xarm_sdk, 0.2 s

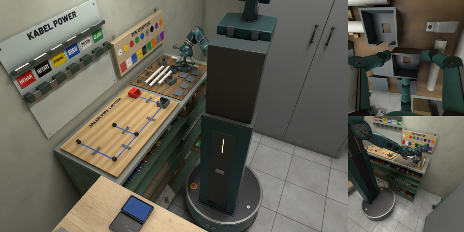R 402 450 890, -12 8 -99, 81 -57 -14, 59, tips 0 -39 152, 34 19 152, -31 18 151. Base. Camera -949 -163 1823, 64 35 -68, 42 -90 -6
arm.set_servo_cartesian([402.4, 449.6, 889.6, -171.7, 0.0, 55.2])
arm.set_gripper_position(339)
arm.move_thumb(0.0, -39.1, 152.0)
arm.move_index(33.8, 19.5, 151.5)
arm.move_middle(-30.6, 17.7, 151.2)
base.move(0.0, 0.0, 0.0)

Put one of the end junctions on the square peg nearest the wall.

arm.set_servo_cartesian([404.6, 449.9, 916.1, -170.4, -4.0, 56.6])
arm.set_gripper_position(253)
arm.move_thumb(0.0, -24.3, 148.0)
arm.move_index(15.4, 8.9, 145.6)
arm.move_middle(-15.9, 8.8, 146.3)
base.move(0.2, 0.0, 0.0)
